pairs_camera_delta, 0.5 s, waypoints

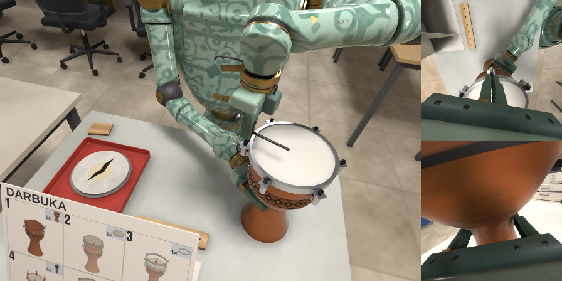R 171 153 700, 60 67 -45, -80 41 -45, 82. L 78 -19 556, -5 68 73, 55 -59 59, 4. Base. Camera 732, 5 -69 -72

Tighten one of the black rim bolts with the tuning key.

R: position x=+0 y=+0 z=+0 rotation rx=+0.1 ry=-0.1 rz=-0.1 grip=-10 | L: position x=+0 y=+1 z=+1 rotation rx=-0.2 ry=+2.2 rz=+2.6 grip=-4 | base forward=+0 left=+0 turn_left=+0.0
